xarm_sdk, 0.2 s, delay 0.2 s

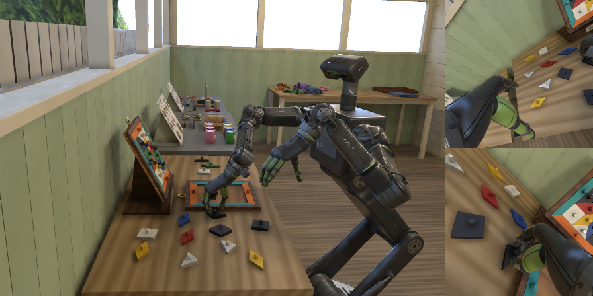R 577 67 32, 0 1 -100, 100 -3 0, 20, tips 15 29 124, 24 65 125, 7 64 125, -10 41 66, -21 39 60. L 453 379 259, 0 0 -100, -100 0 0, 96, tips 15 12 123, 21 -106 124, 4 -106 125, -13 -107 122, -28 -104 102. Base. Camera 915 1416 666, -25 -93 -27, -97 25 3
right.set_servo_cartesian([576.8, 67.4, 31.7, 179.9, -0.3, 88.2])
right.set_gripper_position(179)
right.move_thumb(15.3, 29.3, 124.3)
right.move_index(24.1, 65.1, 125.1)
right.move_middle(6.5, 63.9, 125.1)
right.move_ring(-9.9, 40.6, 65.8)
right.move_little(-21.0, 39.1, 59.9)
left.set_servo_cartesian([453.2, 379.1, 258.6, 179.9, -0.1, -90.0])
left.set_gripper_position(850)
left.move_thumb(15.0, 12.0, 123.1)
left.move_index(21.1, -105.7, 124.2)
left.move_middle(4.0, -106.2, 125.3)
left.move_ring(-12.6, -106.9, 121.5)
left.move_little(-28.1, -104.4, 102.2)
base.move(0.0, 0.0, 0.0)

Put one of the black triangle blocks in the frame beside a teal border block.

right.set_servo_cartesian([576.4, 68.3, 27.5, 179.9, -0.4, 88.2])
right.set_gripper_position(65)
right.move_thumb(15.4, 35.8, 124.3)
right.move_index(24.1, 58.5, 125.1)
right.move_middle(6.5, 55.7, 125.1)
right.move_ring(-9.9, 40.7, 65.6)
right.move_little(-20.6, 39.1, 60.1)
left.set_servo_cartesian([453.2, 379.1, 258.6, 179.8, -0.1, -90.0])
base.move(-0.1, 0.0, 0.0)
